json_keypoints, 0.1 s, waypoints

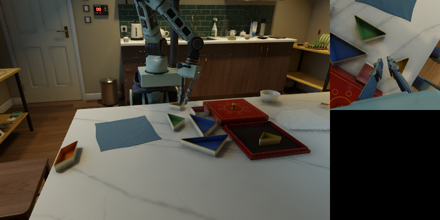R 343 83 76, 13 -22 -97, -71 -70 7, 17. Base. Camera 1358 -216 477, -90 18 -40, 20 98 0
{"arm": {"points": [328.0, 109.6, 192.0, 356.6, 95.9, 74.8, 330.2, 70.1, 77.3]}, "base": [0.0, 0.0, 0.000]}

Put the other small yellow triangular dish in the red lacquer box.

{"arm": {"points": [300.9, 118.8, 194.5, 329.5, 105.0, 77.3, 303.1, 79.2, 79.7]}, "base": [0.2, -0.6, 0.000]}
